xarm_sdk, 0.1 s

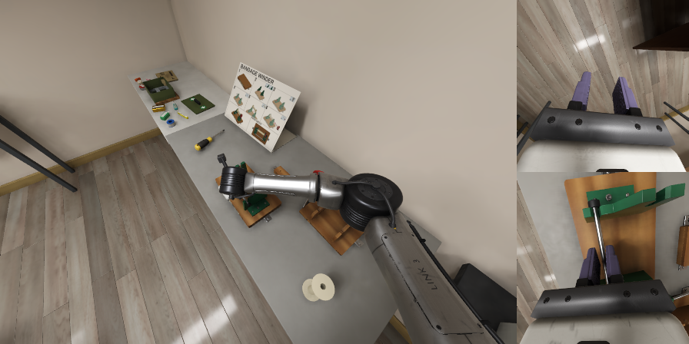R 586 79 82, 45 9 -89, 57 -80 21, 14. L 193 868 187, -35 8 -93, -6 99 11, 38. Base. Head -1 52. Camera 235 -1 631, 61 -1 -79, -1 -100 0
right.set_servo_cartesian([585.8, 78.9, 81.8, 166.8, -24.2, 40.9])
right.set_gripper_position(122)
left.set_servo_cartesian([193.5, 867.5, 186.8, 173.4, -20.2, -174.2])
left.set_gripper_position(341)
base.move(0.0, 0.0, 0.0)
head.move(-0.8, 52.3)

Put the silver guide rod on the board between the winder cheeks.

right.set_servo_cartesian([580.7, 78.0, 114.8, 166.8, -24.3, 40.8])
right.set_gripper_position(240)
left.set_servo_cartesian([198.8, 825.2, 181.9, 181.9, -20.1, -188.7])
left.set_gripper_position(508)
head.move(-0.7, 52.3)
